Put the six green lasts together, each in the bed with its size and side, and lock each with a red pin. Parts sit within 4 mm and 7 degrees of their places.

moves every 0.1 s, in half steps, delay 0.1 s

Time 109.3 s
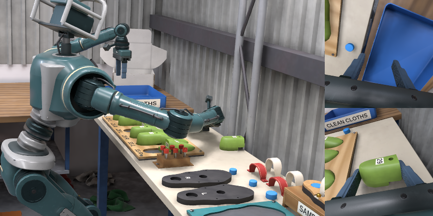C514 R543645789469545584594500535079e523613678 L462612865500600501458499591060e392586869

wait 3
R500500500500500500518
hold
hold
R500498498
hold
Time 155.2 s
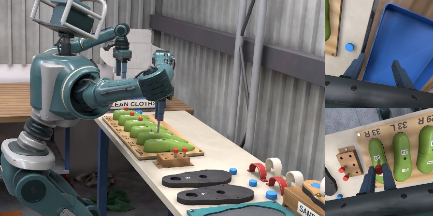C514 R507619714500600499465501594017e503571637 L462612865500600501458499591060e392586869

R473502609e544448613
R474502607e532456612
R474506605e524466612
R476512595e517480604
R482516572e511490578
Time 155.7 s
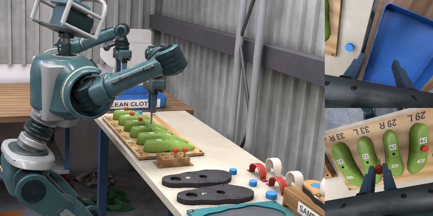C514 R500620743500600498465501594017e514557668 L462612865500600501458499591060e393586869

R490516545
R497512522
R501504506
hold
R500500500
hold
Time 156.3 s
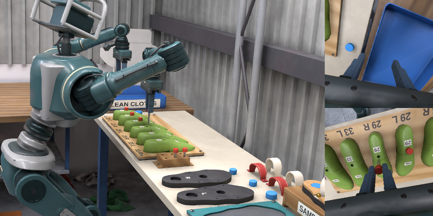C514 R498623752500600499465500594017e516556680 L462612865500600501458499591060e393586869

R492506498
R489512495502500498500
R493516496
R498518498
R500526500
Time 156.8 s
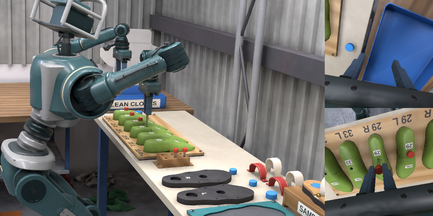C514 R496626751501600501465500594017e516557680 L462612865500600501458499591060e392586869

R500534500
R500538500
R500540500
R500532500
R500522500
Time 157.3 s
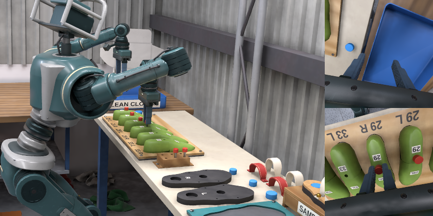C514 R496635751500600500465500594017e519561682 L462612865500600501458499591060e392586869

R500512500
hold
hold
R500502500500500500510
R500502500500500500508
R500500500
